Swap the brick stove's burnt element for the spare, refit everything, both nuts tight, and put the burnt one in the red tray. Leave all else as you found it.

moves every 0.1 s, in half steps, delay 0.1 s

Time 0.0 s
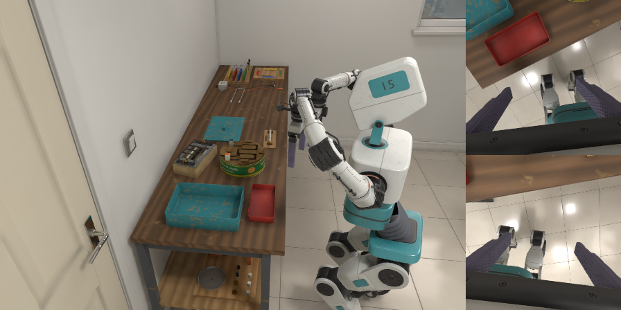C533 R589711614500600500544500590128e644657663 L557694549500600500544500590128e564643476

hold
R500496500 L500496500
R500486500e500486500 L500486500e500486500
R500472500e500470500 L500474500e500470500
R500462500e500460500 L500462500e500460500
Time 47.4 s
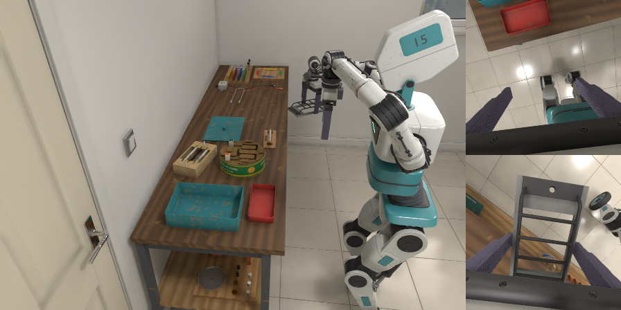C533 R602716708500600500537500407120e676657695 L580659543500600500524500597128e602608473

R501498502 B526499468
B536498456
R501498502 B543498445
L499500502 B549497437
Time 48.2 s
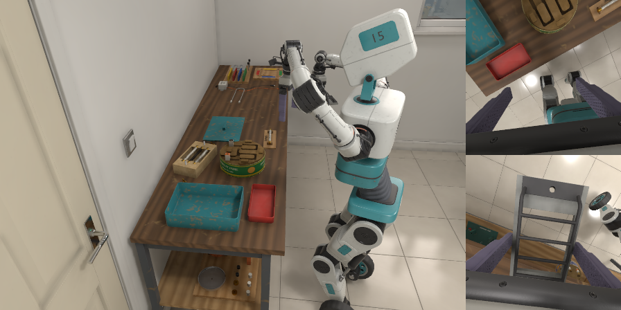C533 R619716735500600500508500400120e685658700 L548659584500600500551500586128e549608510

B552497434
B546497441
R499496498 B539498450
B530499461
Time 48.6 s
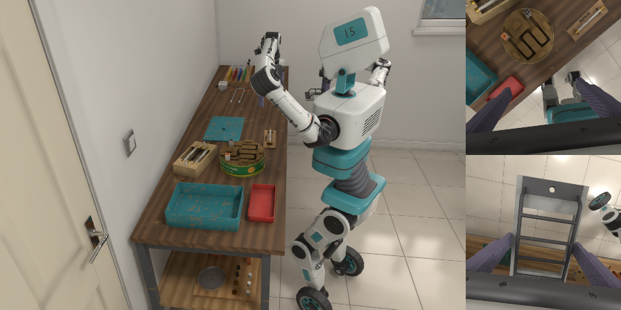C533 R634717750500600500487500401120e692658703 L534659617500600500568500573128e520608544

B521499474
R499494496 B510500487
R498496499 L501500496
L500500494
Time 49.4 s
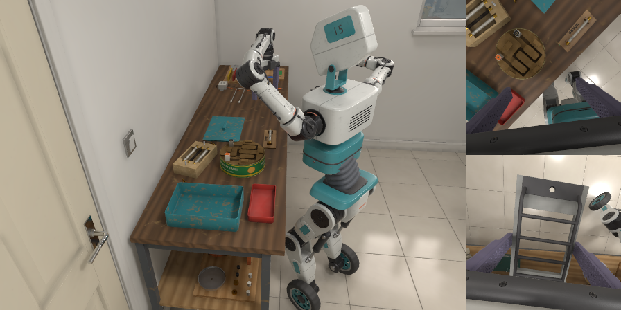C533 R642716755500600500478500402120e695657703 L531659631500600500574500567128e510608560

L498502499500502500460
L483512499500506500460
L463526497500512500460
L440542495500520500500
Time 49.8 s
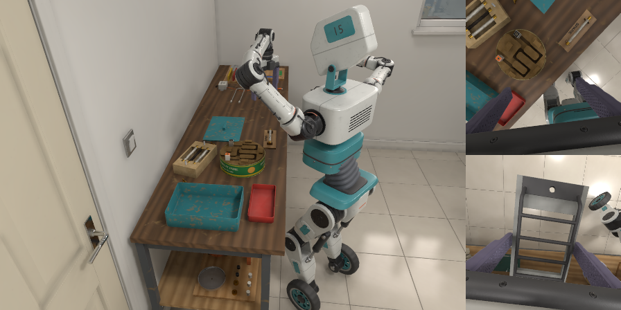C533 R642716755500600500478500402120e695657703 L529660631500600500576500566128e509609560

L424552496500528500500
L415558497500530500460e462544485
L415560495500530500460e468542483
L415558495501530502460
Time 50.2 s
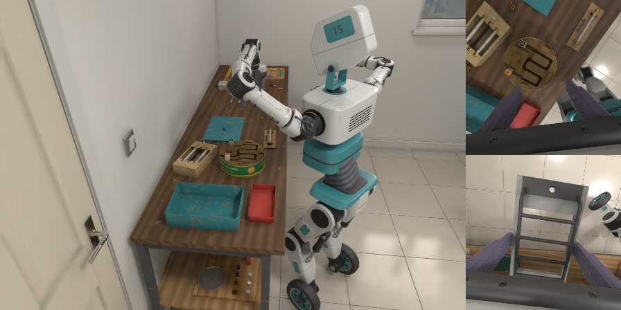C533 R642716755500600500478500402120e695657703 L513671630501600500587499550088e501618557

L413558495501532502460
L413560495501532502463
L415560495501530502500
L415558497501530502500
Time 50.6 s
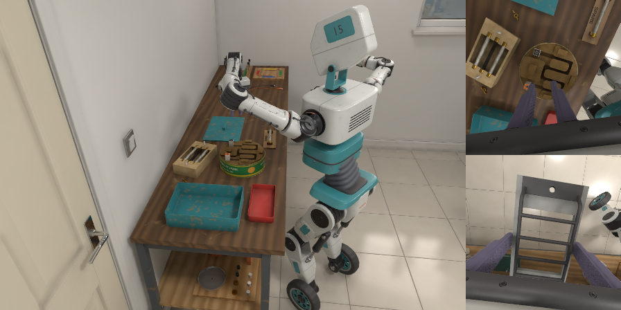C533 R642716755500600500478500402120e695657703 L494685629500600500596500527022e494628555

L415558497501532502500e485530500
L415558497500532500500e487528506
L415558495500530500500e486530510
L415560495501530502500
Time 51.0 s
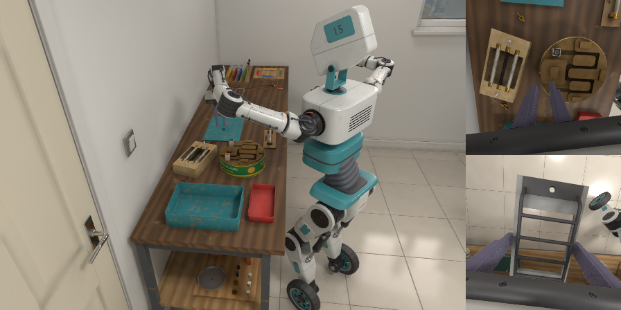C533 R642716755500600500478500402120e695657703 L475698628501600500600499504022e490636555

L415560497501532502500
L415558497501532502500
L416558499502530501500
L422558497502528501500
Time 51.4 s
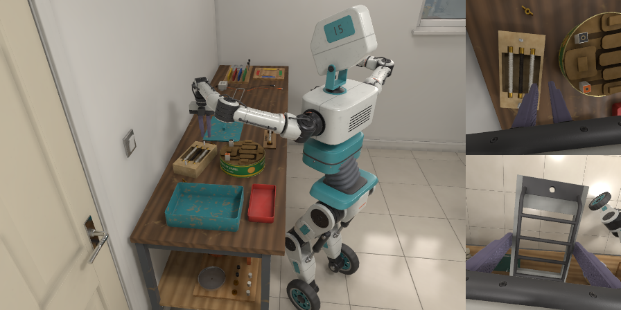C533 R642716755500600500478500402120e695657703 L456711627501600499598499480022e487644560

L432556498501524502500
L456548501501516502500e498520528
L482538503501508502500
L496520501
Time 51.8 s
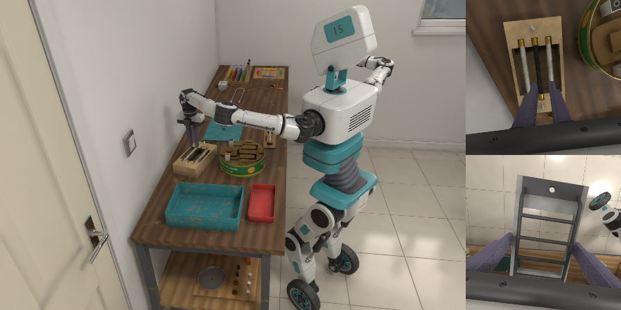C533 R642716755500600500478500402120e695657703 L442724627501600499593499463022e486651567

L498506501
hold
hold
hold
hold
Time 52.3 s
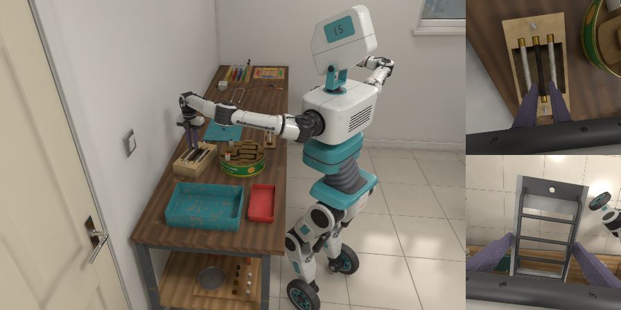C533 R642716755500600500478500402120e695657703 L441727627500600499593500462022e486652567

hold
L501498498
hold
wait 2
L502514514502502499500
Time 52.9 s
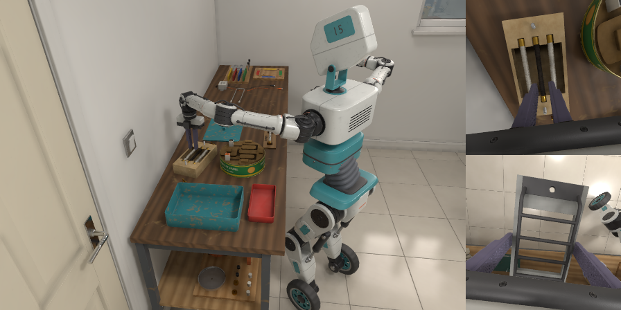C533 R642716755500600500478500402120e695657703 L441726627500600499593500462022e486651567

L504528526
L501544525501502502500
L501554518501502502500
L500546508
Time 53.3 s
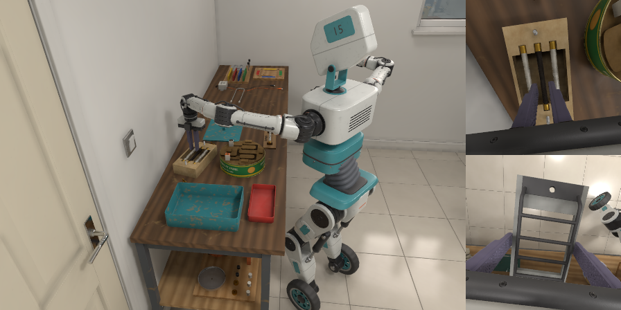C533 R642716755500600500478500402120e695657703 L442732631500600500592500461022e486654570

L501532502
L500522500
L500518500
L500512500
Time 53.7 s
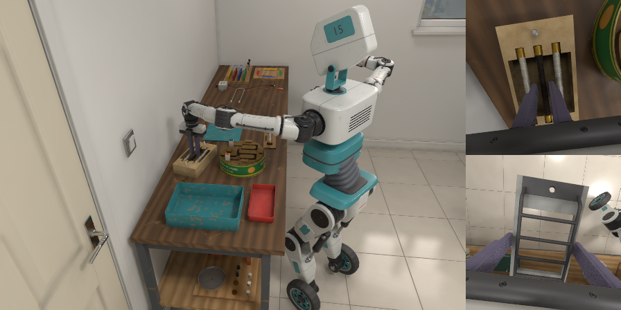C533 R642716755500600500478500402120e695657703 L442740632500600500592500461022e485658572

hold
hold
L499500498500500500493
hold
hold
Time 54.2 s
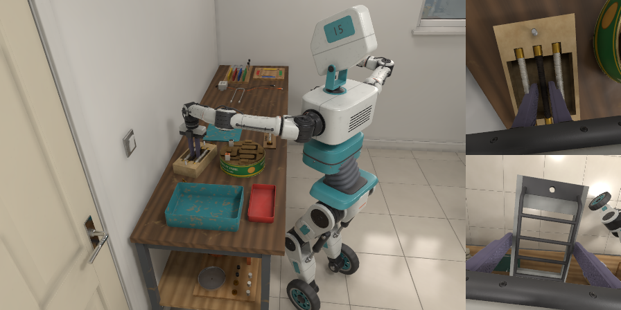C533 R642716755500600500478500402120e695657703 L442742632500600500592501460022e485659572

L500498500500500500493
hold
hold
L500500500
L500500500500500500495
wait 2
